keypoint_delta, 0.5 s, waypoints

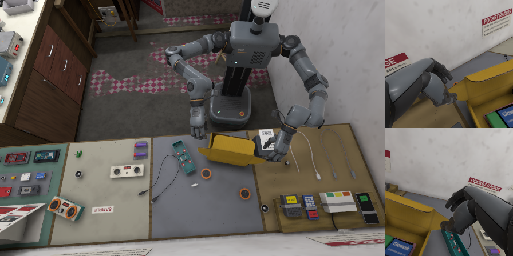R 34 823 300, 26 89 -37, -26 -31 -92, 36, tips 16 20 123, 26 72 125, 6 73 125, -15 73 121. L 325 860 210, -39 91 -16, 13 22 97, 36, tips 17 -20 123, 26 -73 125, 6 -73 124, -15 -73 121. Base. Camera 1097, -3 93 37, 100 3 0

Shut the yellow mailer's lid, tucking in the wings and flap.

R478538445510497517515508522t500499500i500500500r500500499 L497503485501498496501500504t500500500i500500500m500500500r500500500 B500500500
